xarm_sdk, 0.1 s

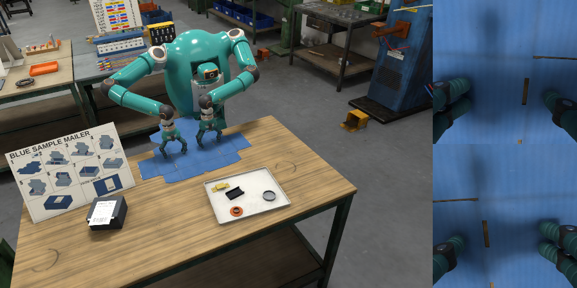R 403 -313 839, 1 2 -100, 4 100 2, 73, tips 0 -48 145, 12 42 146, -12 42 146. L 407 -126 839, 1 -1 -100, 3 100 -1, 73, tips 0 48 146, 12 -42 146, -12 -42 146. Base. Camera 1575 -540 1739, -75 29 -59, 41 91 -7
right.set_servo_cartesian([402.8, -313.1, 839.3, 179.0, 0.4, 177.9])
right.set_gripper_position(491)
right.move_thumb(0.0, -48.4, 145.5)
right.move_index(11.5, 41.6, 146.4)
right.move_middle(-11.5, 41.6, 146.4)
left.set_servo_cartesian([406.5, -125.6, 839.2, -179.4, 0.4, 178.3])
left.set_gripper_position(492)
left.move_thumb(0.0, 47.8, 145.8)
left.move_index(11.5, -42.2, 146.4)
left.move_middle(-11.5, -42.2, 146.4)
base.move(0.0, 0.0, 0.0)

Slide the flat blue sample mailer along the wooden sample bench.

right.set_servo_cartesian([402.4, -313.4, 832.3, 178.7, 0.2, 178.2])
right.set_gripper_position(334)
right.move_thumb(0.0, -28.9, 143.5)
right.move_index(11.5, 30.1, 145.4)
right.move_middle(-11.5, 30.1, 145.4)
left.set_servo_cartesian([405.9, -126.2, 832.4, -179.2, 0.2, 178.3])
left.set_gripper_position(367)
left.move_thumb(0.0, 32.4, 144.3)
left.move_index(11.5, -31.6, 145.8)
left.move_middle(-11.5, -31.8, 145.9)
